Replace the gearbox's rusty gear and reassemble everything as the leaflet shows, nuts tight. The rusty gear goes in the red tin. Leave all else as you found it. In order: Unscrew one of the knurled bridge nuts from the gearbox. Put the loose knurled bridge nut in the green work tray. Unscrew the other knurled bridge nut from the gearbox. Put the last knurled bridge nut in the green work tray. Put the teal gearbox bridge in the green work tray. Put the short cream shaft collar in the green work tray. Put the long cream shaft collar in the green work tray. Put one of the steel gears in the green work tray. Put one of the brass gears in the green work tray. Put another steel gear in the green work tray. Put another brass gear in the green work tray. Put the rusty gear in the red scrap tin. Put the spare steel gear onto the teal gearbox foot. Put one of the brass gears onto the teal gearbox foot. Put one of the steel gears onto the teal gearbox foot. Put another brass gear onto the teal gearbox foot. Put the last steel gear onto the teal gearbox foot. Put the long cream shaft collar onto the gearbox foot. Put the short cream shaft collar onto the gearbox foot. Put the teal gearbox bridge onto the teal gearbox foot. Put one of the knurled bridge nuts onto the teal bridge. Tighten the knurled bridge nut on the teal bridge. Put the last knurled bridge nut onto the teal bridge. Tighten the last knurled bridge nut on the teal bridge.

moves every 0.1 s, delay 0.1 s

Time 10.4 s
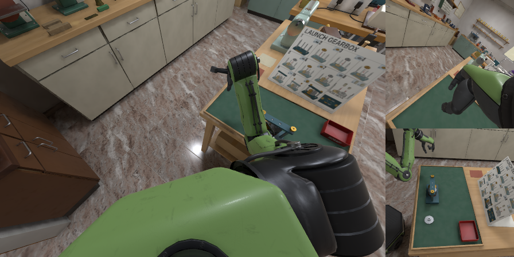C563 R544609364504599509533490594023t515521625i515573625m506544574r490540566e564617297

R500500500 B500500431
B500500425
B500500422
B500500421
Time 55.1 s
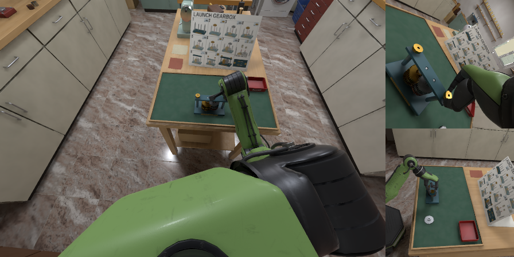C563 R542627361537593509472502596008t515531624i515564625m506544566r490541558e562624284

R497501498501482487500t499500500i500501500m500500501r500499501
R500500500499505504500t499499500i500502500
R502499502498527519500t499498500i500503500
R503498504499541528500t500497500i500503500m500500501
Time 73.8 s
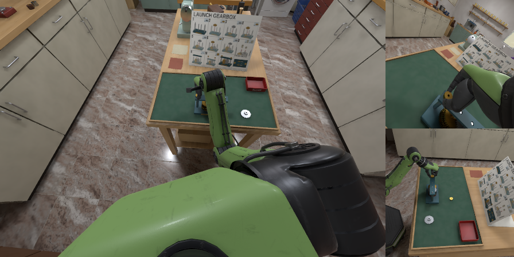C563 R507628364501600504474496596009t516529624i516563625m506545563r490542556e535626285

R495501496512454470500t499511497i501487496
R496502495515455470500t500514496i502484495
R497503494516459472500t499508498i501489497
R499502496511474482500i502490497
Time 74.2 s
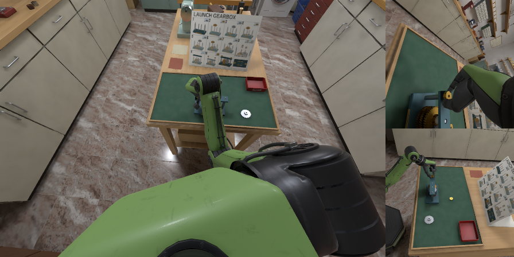C563 R506628363531588535420505560009t516529624i515562625m506545563r490543556e530627282

Rt499511497i502487496
Rt499509497i502489496
R500500500500500500500t499511497i502487496
Rt499514496i503485495
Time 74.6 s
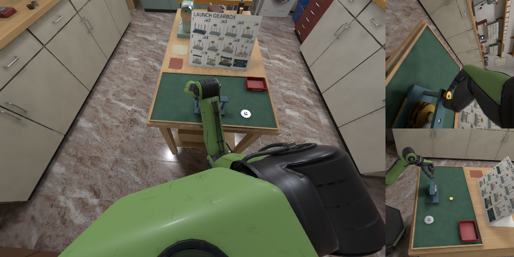C563 R506628363534582546413510548010t516529624i515562625m506545563r490543556e529628278

Rt499512497i502487496
Rt500504499i501496499
R501500500498503502500t500499500i500501500
R502499502492517512500t500498500i500502500
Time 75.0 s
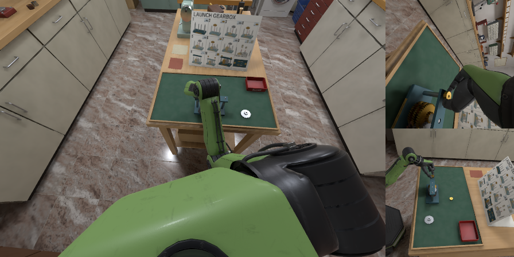C563 R506628363534582546413510548011t516529624i515563625m506545563r490543556e529628278

R503498504486533523500t500497500i500503500
R503497506485542529500t500496500i500502500
R504498505486545530500t500498500i500502500
R505499503489546531500i500502500m500499502r500499502
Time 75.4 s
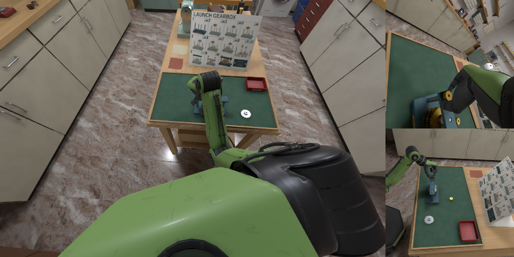C563 R507628363519597515444498582016t516525624i515567625m506545563r490543556e531626284

R505499501492546531500t500499500i500502500m500499506r500499505
R505500500495546532500t499499500i500502500m500498507r500499505
R506501499497545533500t499503500i500496500m500499509r500498508
R506502498499544535500r500499506
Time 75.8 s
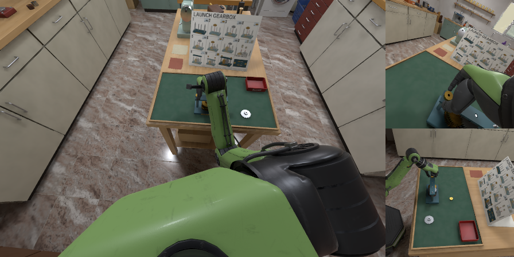C563 R507628363478597504508498600017t516524624i515569625m506543569r490541561e537627284

R505502497501539535500t500504500
R503502498501525523500t500503500i500499500
R502501499t500499500
Rt500503499i500494498m500500499r500500499
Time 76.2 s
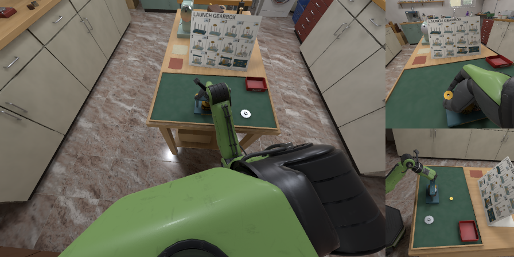C563 R507628363447582521550511586011t515529624i515566626m506543574r490540566e543630276

Rt500509498i501488497m500500497r500500497
Rt500507499i501491498
Rm500500497r500500497
Rt500507498i501492498m500500497r500500497
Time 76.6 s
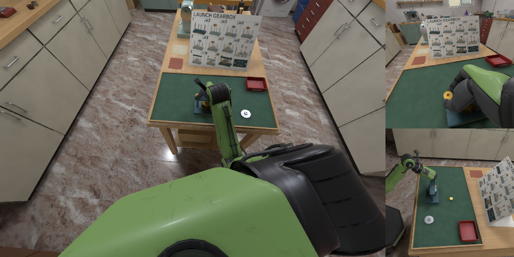C563 R508628363447582521550511586009t515529624i515564625m507543571r490541563e544630275

Ri501491498m500500497r500500497
R499499500500497498500t501509497i502489497m500500497r500500497
R497498501499484485500m500500497r500501497
R495498502499468471500t501510498m500500497
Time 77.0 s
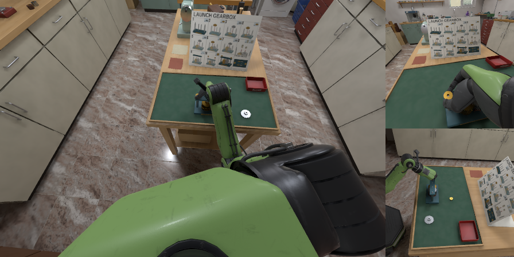C563 R508628363449584519547509588009t516530624i516564625m507543567r490541559e543630276

R493497502500459465500t500510498i501487497m500500497r500501498
R493498501502456466500t500511497i502487496m500501498r500501498
R494499500505455467500t500511497i502486495m500501498
R494500498507454468500i502485495m500501499r500501499
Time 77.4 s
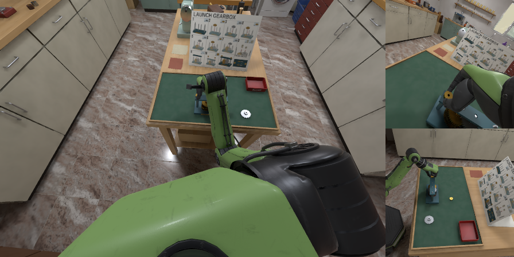C563 R507628363490599503490496599008t516530624i516564626m507544564r490542557e537626284

R494501497509454469500t500513496i502485495
R495501495512454469500t500514496i503483495
R497502494515455470500
R497503494516459472500t500511497i502487496
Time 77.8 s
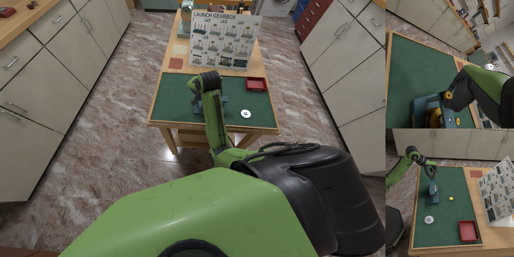C563 R507628363526593524430501571008t516531624i515563625m507545563r490543556e531626284

R498502496511474482500t500504499i500495499
R499501499503493495500t500499500i500501500
R501499502493516511500t500498500i500502500
R502498505486533523500t500497500i500503500
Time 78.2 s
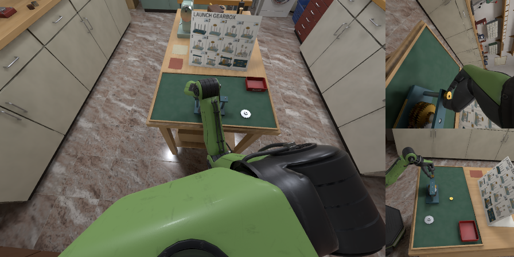C563 R506628363534584543414508551011t516529624i515565626m507545563r490543556e529628278

R503497506484542529500t500497500i500503500
R504498504486545530500i500503500m500500501r500500501
R505498503489546531500t500498500m500499505r500498505
R505499502492546531500m500500506r500497506
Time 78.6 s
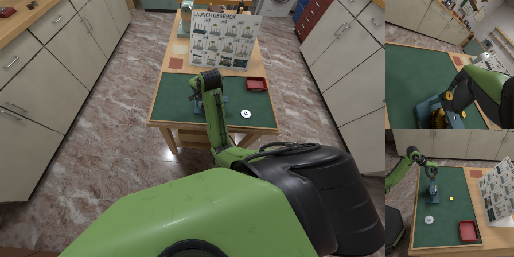C563 R507628363510599508458497591016t515526624i515568626m507544564r490543557e532626285

R506500500494546532500i500501500m500500506r500498506
R506502499497545533500t499503501i500495500m499500507r500499506
R506502498499543535500i500494500r500500504
R505502497501539534500t500505500
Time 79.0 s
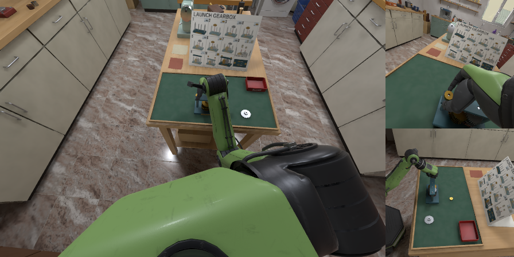C563 R507628363466594507524501597014t515526625i515567626m506544573r490540565e539627282

R504501498501525523500i500495499
R501501499500507506500i500497499
R498499501499485486500i500496499
R495498502499468471500
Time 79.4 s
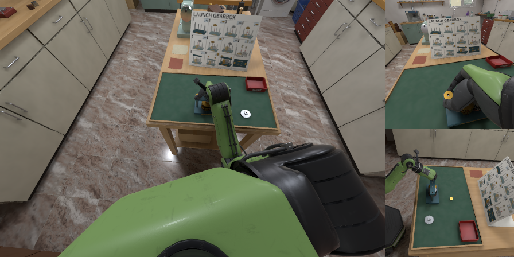C563 R507628363449584519547509588011t515529625i515566626m506544574r490540566e543630276

R494497503500459465500t500502500i501495499
R494498502502456466500t500509498i501490498m500500498r500500498
R494499500505455467500t501515495i502485495m500500497r500500497
R494499498507454468500m500500497r500500497
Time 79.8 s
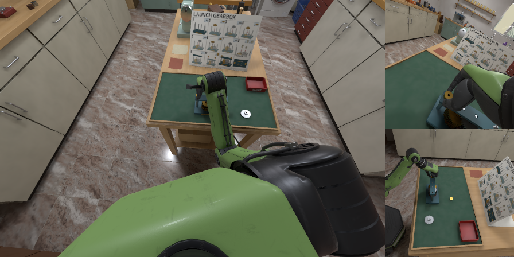C563 R507628363490599502490497599009t516530625i515564626m506544573r490540565e537626284

R495500497509454469500t500510497i502490497m500500497r500500497
R495501496512454470500t499511497i502489497m500500497r500500497
R496501495515455470500t499515495i502485495m500500497r500500497
R497502494516459472500t500512496i502488496
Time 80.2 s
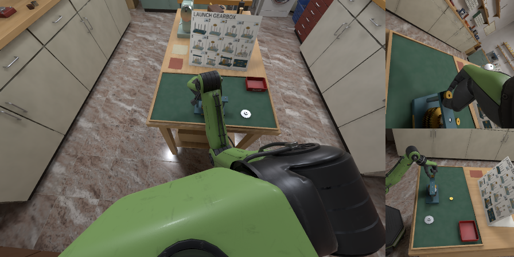C563 R507628363526593524430501571008t516530624i515564625m506544569r490540561e531626284

R498501496511474482500t500504499i501496499m500500501r500500501
R499500499503493495500t500499500i500501500m500500502r500500502
R501499502493516511500t500498500i500503500
R502498504486533523500t500497500i500503500
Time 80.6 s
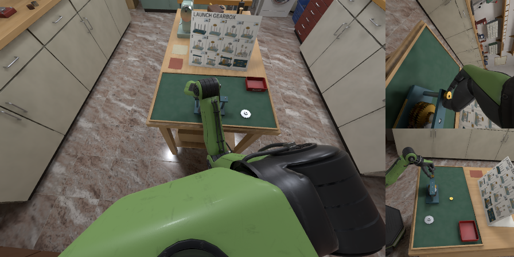C563 R506628363534584543414508551011t516529624i515565625m506544570r490540561e529628278

R503498505484542529500t500496500i500504500
R504498505486545530500m500500501r500500501
R505498503489546531500t499498500m500500502r500500502
R505499501492546531500m500500502r500500503
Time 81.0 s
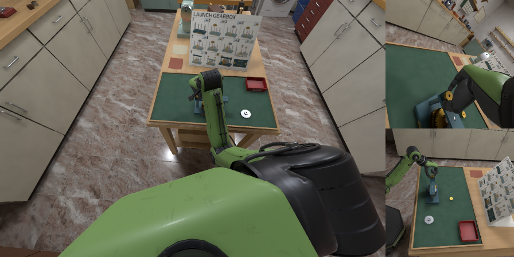C563 R507628363510599508458497591017t516525624i515569625m506544571r490540562e532626285

R506500500494546532500t499499500m500500502r500500503
R506501499497545533500t499504500i499496500m500500503
R506502498499543535500
R505503497501539534500t500505500i500495500m500500501
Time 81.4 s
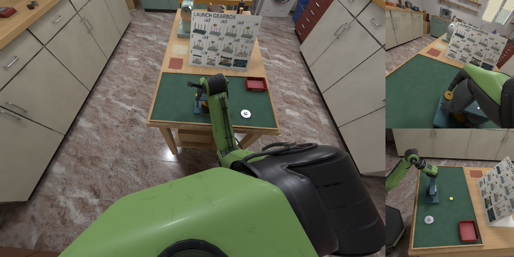C563 R507628363466594507524501597014t515526624i515568625m506544574r490540566e539627282

R504502498501525523500t500501500i500498500
R501500499500507506500t500505499i501493498m500500499r500500499
R498498502499485486500t501511497i502486496m500500497r500500497
R495498503499468471500t501512496i502485495m500500497
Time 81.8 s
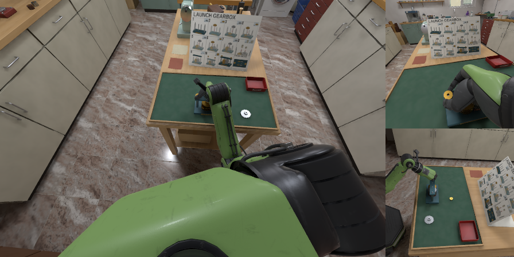C563 R507628363449584519547509588010t515530624i515567626m506544574r490540565e543630275

R494497503500459465500t501512496i502486496m500500497r500500497
R494498501502456466500t500507498i501492498m500500497r500500497
R494498500505455467500t500504499i501495499m500500497
R494499499507454468500t500505499i501494499m500500497r500500497
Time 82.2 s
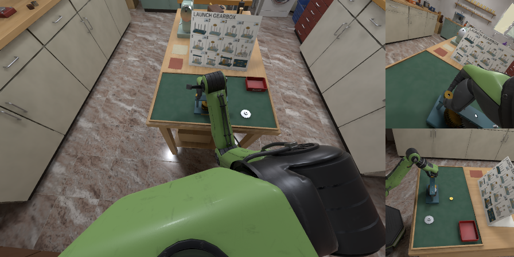C563 R507628363490599502491497599009t516531624i515565625m506544569r490540561e537627284

R494500497510454469500t500504499i501494499m500500497
R495501496512454470500t499506498i501494498m500500497r500501498
R496502495515455470500t499508498i501492498m500500497r500501498
R497503495516459472500t499504499i500496499
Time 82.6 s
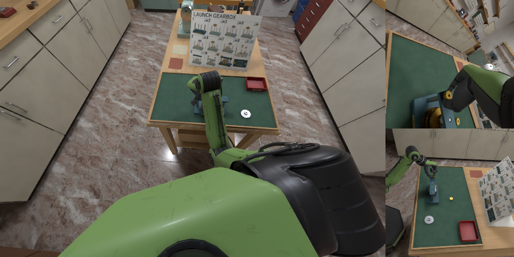C563 R507628363526593524430501571009t516530624i515564625m507544566r490541558e531626284

R498502496511474482500t500501500i500499500m500500501r500499500
R500500499503493495500t500499500i500501500r500499501
R501499503493516511500t500498500i500503500m500500502
R502498505486533523500t500497500i500504500r500500501
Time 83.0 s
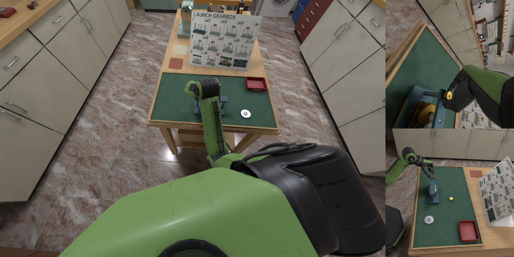C563 R506628363534584543414508551011t516528624i515566625m507544566r490540558e529628278

R503498505484542529500t500497500
R504498504486545530500t499498500i500502500m500500502r500500503
R504499503489546531500t499498500i500501500m500500505r500500505
R505499502492546531500m500500506r500500505
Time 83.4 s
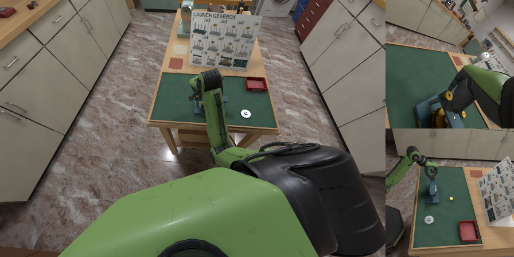C563 R507628363510599508458497591016t516526624i515569625m507544568r490540560e532626285

R506500500494545532500r500500504
R506501499497545533500t500503500i500496500m499500503r500500503
R505502498499543535500i500495500
R506502497501539534500t500503500i500495500
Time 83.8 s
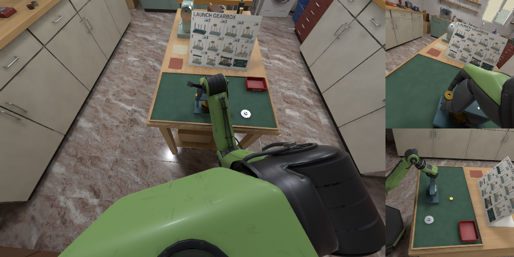C563 R507628363466594507524501597015t516526624i515568625m506544573r490540565e539627282

R504502497501525523500t499503501i500496500m500500501
R502501499i500500499
Rt500501500i500495499
Rt501505498i501490498m500500498r500500498
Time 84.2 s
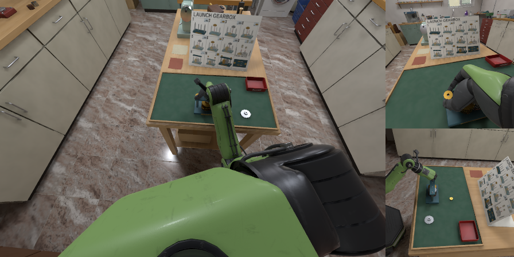C563 R508628363447582521550511586011t515529625i515566625m506543574r490540566e543630275

Rt501507497i501489497m500500497r500500497
Rt501510497i502487497m500500497r500500497
R499499500500497497500t501511497i502487496m500500497r500500497
R497498501499484485500t501512497i502487496m500500497r500500497
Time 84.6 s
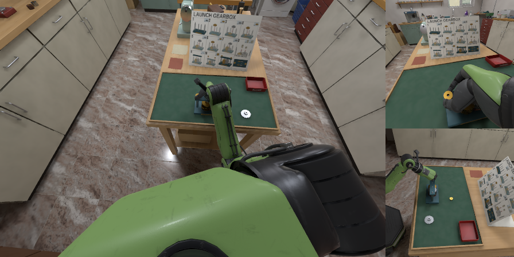C563 R508628363447582521550510586009t515530624i516563625m506544571r490540563e544630275

R495497502499468471500t501513496i502486495m500500497r500500497
R494497502500459465500t501514496i502484495m500500497r500500497
R493498501502456466500t500513497i502486496m500500497r500501497
R494499499504455467500t499507498i501491497m500500497
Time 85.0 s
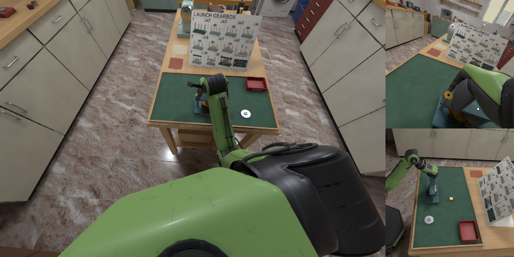C563 R507628363478598503507498600008t516530624i515563625m506544567r490540559e539627282

R494499498507454468500t499505499i501492498m500500497
R494500497510454469500m500501498r500501499
R495501496512454470500t500507498i502489497m500501498
R496502495515455470500t500509498i502488497r500501499
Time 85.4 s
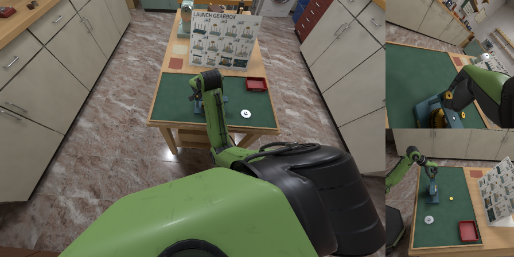C563 R507628363519597516442498582009t515530624i515564625m506544564r490542557e532626285

R497503494516459472500t499505499i501493498
R499502496511475482500t500502500i500498500
R500501499503493495500t500499500i500501500m500500501r500499501
R501499502493516511500t500498500i500502500
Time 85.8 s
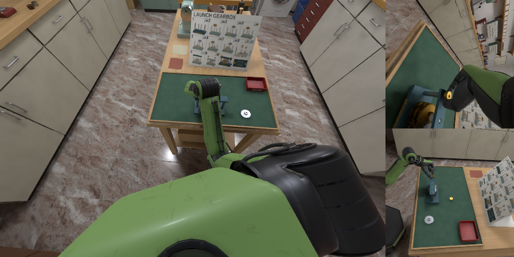C563 R506628363534582545413510548011t516529624i515564626m506545563r490542556e529628278

R502498505486533523500t500497500i500503500
R503497505484543529500t500496500i500504500
R504498504486545530500i500504500m500499501r500500501
R504499503489546531500m500499505r500499504
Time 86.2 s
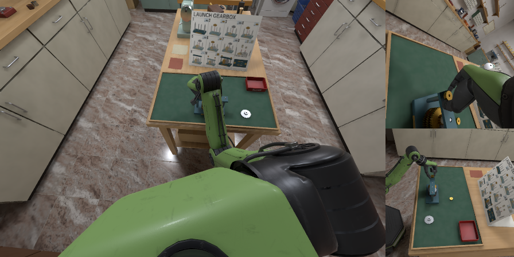C563 R507628363519597515444498583016t516525624i515568626m506545564r490541557e531626284

R505499502492546531500m500500506r500499506
R506500500495545532500m500500506r500499506
R506501499497545533500t499505500i500494500m500500506r500500505
R505502497499543535500
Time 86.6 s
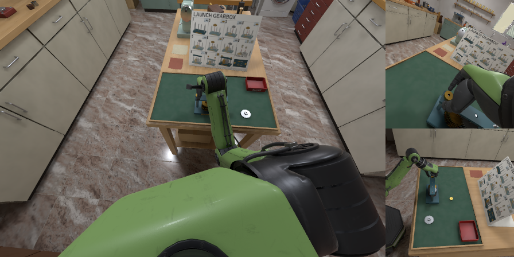C563 R507628363478597504508498600018t516524624i515570626m506544571r490540564e537627284

R505502497501539534500t500505500i500494500
R504502498501525523500i500495499
R502501499500507506500t501507498i501490497m500500498r500500498
R498499502499485486500t501513496i502484495m500500497r500500497
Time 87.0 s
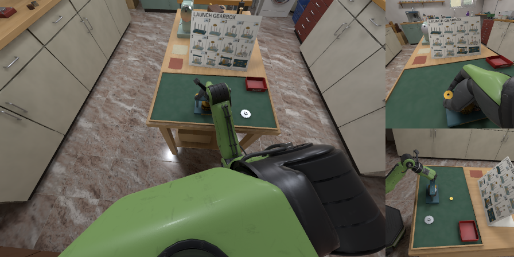C563 R507628363447582521549510586010t515529624i515566626m506544574r490540566e543630275

R495497503499468471500t502515495i503482494m500500497r500500497
R494497502500459465500t501516495i503481494m500500497r500500497
R494497501502456465500m500500497r500500497
R495498500504455467500t499515495m500500497r500500497
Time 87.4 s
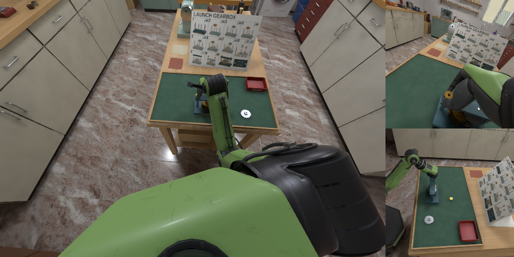C563 R507628363478598504507498600008t517531624i515564625m507544570r490541562e539627282

R495499498507454468500m500500497r500500497
R495500497510454469500
R495501496512454470500t498515495m500500497r500501497
R497502495515455470500
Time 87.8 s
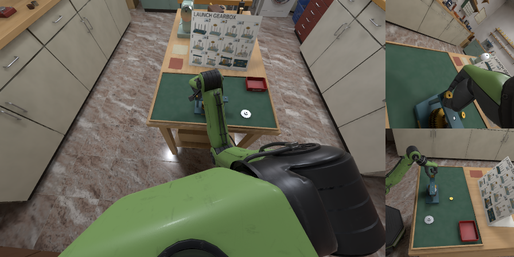C563 R507628363519597515443498582008t518531624i515563625m507544567r490541558e533626285

R498502495516459472500t498511497i502487496
R499502497511474482500t499504499i501496499m500500501r500499501
R500501500503493495500t500499500i500501500m500500502r500499502
R501499503493516511500t500498500i500502500
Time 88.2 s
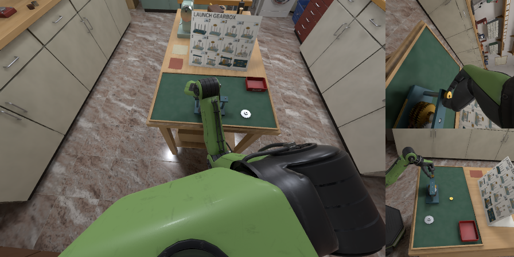C563 R506628363534582545413510548009t518530624i515564625m507544565r490541557e529628278

R502498505486533523500t500497500i500503500
R503498505485542529500t500496500i500504500
R504498504487545530500
R504499503489546531500t498498500m500499503r500500504
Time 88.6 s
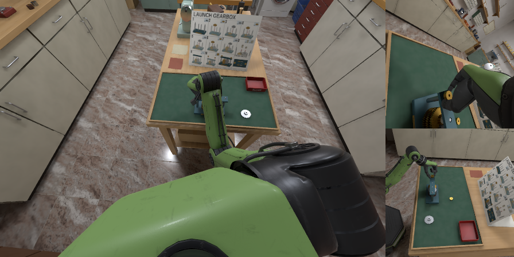C563 R507628363519597515443498582015t518526624i515568626m507544567r490541558e531626284

R505499502492546531500t498498500m500500505r500500505
R505500500494546532500t498498500m499500506r500500505
R506501499497545533500t499503501i500495500m499500505r500500504
R506502497499544535500i500494500
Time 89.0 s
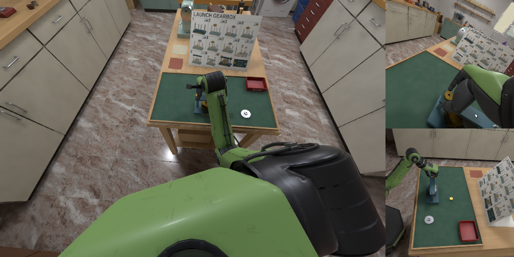C563 R507628363478597503508498600017t516524624i515570626m506543572r490540564e537626284

R506503497501539534500t499505500i500494500
R503502498501525523500i500496499
R501500499500507506500t500508497i501491497m500500498r500500499
R498498501500485486500t500502500i500497499m500501500r500500501
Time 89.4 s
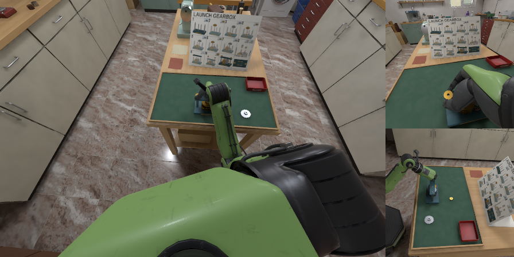C563 R507628363447582520550511586010t515529624i515566626m506543574r490540566e543630276

R496497503499468471500t501504499i501492498r499500500
R494497503500459465500t501511497i502487496m500500498r500500498
R494498502502456466500t500512496i502487496m500500497r500500497
R494499500505455467500t499507498i501492498m500500497r500500497
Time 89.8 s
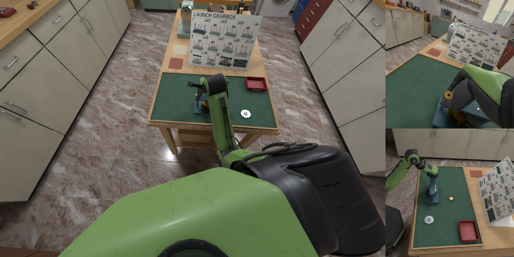C563 R507628363478598504507498600008t516530624i516564625m506544572r490540564e539627282

R494499498507454468500m500500497r500500497
R494500497509454469500t499508498i501492498m500500497r500500497
R495501496512454470500i501491498m500500497r500500497
R496502495515455470500t499510497i501490497m500500497r500501497
